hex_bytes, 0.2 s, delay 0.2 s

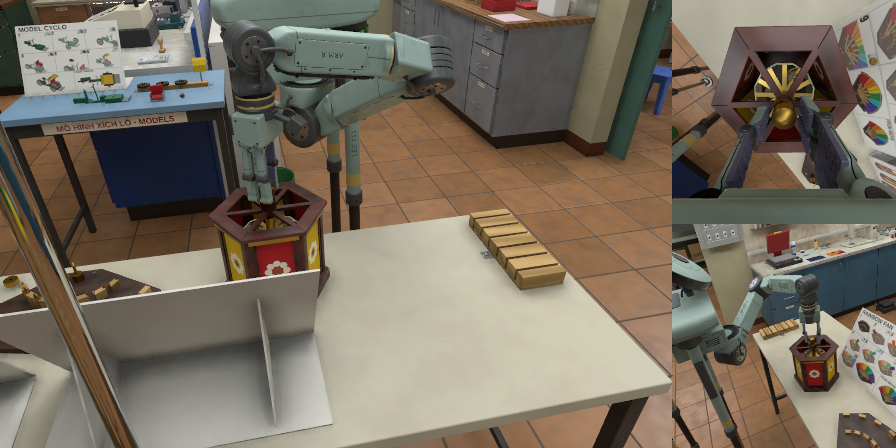R -140 411 770, 0 100 0, -33 0 -94, 38. Base. Camera 644, -2 54 84, 100 3 0

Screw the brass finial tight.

8008008008018027F8CA1800800800
